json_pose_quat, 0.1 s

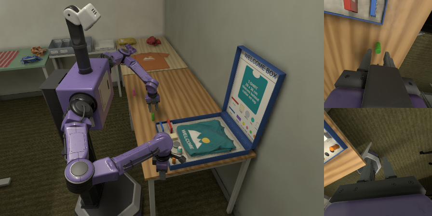R 430 -334 203, 0 0 -100, -10 -99 0, 30. L 361 294 109, 0 -1 -100, -97 -24 0, 37. Base. Camera 428 -966 1056, 0 80 -59, 100 0 0
{"right": {"position": [0.430, -0.334, 0.203], "rotation": [0.002, 0.999, -0.051, 0.002], "gripper": 0.030}, "left": {"position": [0.361, 0.294, 0.109], "rotation": [0.001, 0.787, -0.617, 0.003], "gripper": 0.037}, "base": [0.000, 0.000, 0.000]}

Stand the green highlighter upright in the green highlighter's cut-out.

{"right": {"position": [0.430, -0.335, 0.202]}, "left": {"position": [0.358, 0.300, 0.083], "rotation": [0.001, 0.787, -0.617, 0.001]}}
